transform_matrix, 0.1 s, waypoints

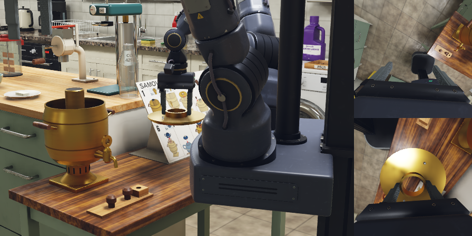R 338 -377 926, 0 0 -100, 99 10 0, 69. L 461 243 1214, 0 0 -100, 0 -100 0, 110. Base. Camera -104 1183 1289, 26 -94 -23, -96 -27 0
right matrix: -0.102 0.995 -0.002 0.338 0.995 0.102 0.003 -0.377 0.003 -0.002 -1.000 0.926; gripper: 0.069
left matrix: 1.000 0.000 -0.002 0.461 0.000 -1.000 0.001 0.243 -0.002 -0.001 -1.000 1.214; gripper: 0.110
base: 0.000 0.000 0.000

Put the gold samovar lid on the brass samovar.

right matrix: -0.098 0.995 -0.001 0.431 0.995 0.098 -0.001 -0.346 -0.001 -0.001 -1.000 1.025; gripper: 0.059
left matrix: 1.000 0.000 -0.001 0.461 0.000 -1.000 0.000 0.243 -0.001 0.000 -1.000 1.214
base: 0.000 0.001 0.001
